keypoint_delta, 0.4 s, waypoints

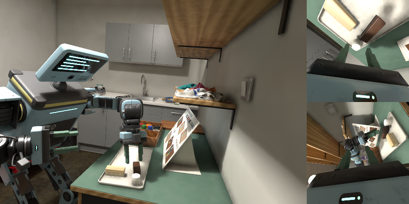R -256 247 557, 87 -1 50, 1 100 0, 44. L -52 364 683, 12 97 -22, 87 0 49, 51. Base. Camera 1259, 1 15 99, 100 -9 0

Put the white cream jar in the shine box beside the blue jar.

R500500500500499501500499501 L511514481502500499502501498
